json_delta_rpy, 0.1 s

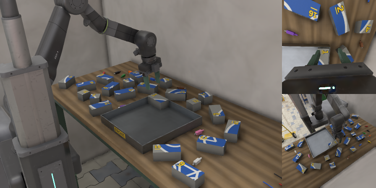R 69 -593 944, 3 -12 -99, 24 -96 12, 60. Camera -1097 134 1555, 79 -44 -43, -52 -85 -7

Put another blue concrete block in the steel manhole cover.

{"arm": {"position": {"x": 24.1, "y": -6.2, "z": -2.5}, "rotation": {"roll": 1.2, "pitch": 0.7, "yaw": 3.8}}}
